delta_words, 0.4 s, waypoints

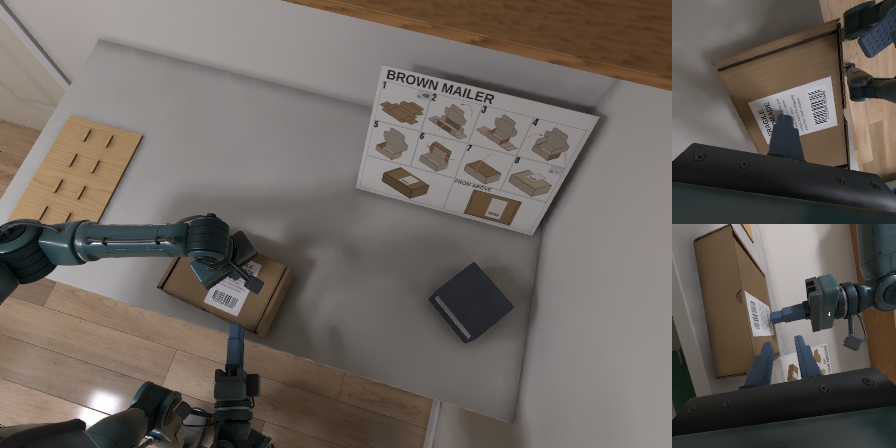R -181 869 114, -4 9 99, 2 -100 9, 30. L -199 895 234, 0 100 0, -80 0 -60, 0. Base. Camera 1792, 0 93 36, 100 0 0

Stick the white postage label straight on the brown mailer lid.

R right 58 up 29 near 35 ccw 3 L left 6 down 16 near 14 tipaway 0 B500500500
